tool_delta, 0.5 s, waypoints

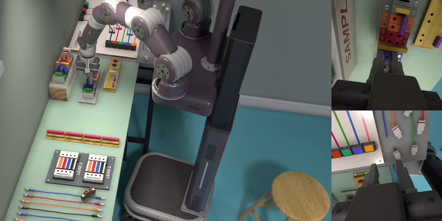R 22 1256 1709, 0 100 0, 100 0 -6, 37. L -207 1309 1410, 0 100 0, 100 0 -7, 15. Base. Camera 1378, 8 72 69, 99 -11 0

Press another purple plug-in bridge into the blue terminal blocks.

R500500500500500500500 L500500485500500500499 B500500500
